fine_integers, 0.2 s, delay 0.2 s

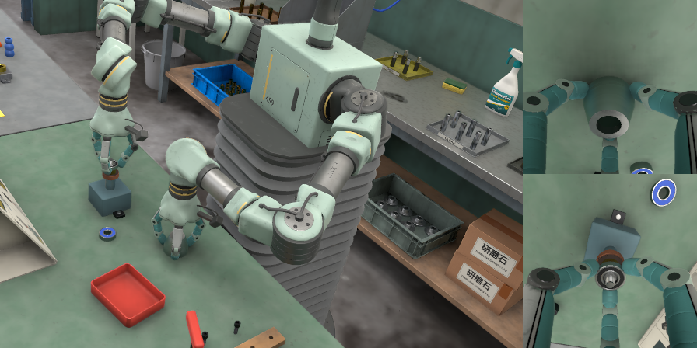R 512 -73 123, 0 0 -100, 99 -14 0, 30, tips 0 -22 147, 21 12 147, -20 11 147. L 438 136 16, 0 0 -100, 50 87 0, 48, tips 0 31 146, 28 -17 146, -28 -16 146. Base. Camera 942 969 874, -54 -64 -54, -82 55 18
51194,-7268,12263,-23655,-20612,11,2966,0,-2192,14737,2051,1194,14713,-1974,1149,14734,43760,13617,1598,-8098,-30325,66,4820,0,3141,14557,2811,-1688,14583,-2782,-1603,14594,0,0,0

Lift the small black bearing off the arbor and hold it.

51274,-7257,13078,-23659,-20610,10,1178,0,-468,13930,144,89,13659,57,-19,13648,43784,13652,1860,-8094,-30316,53,5938,0,3776,14593,3374,-1986,14612,-3375,-1953,14627,-7,10,1
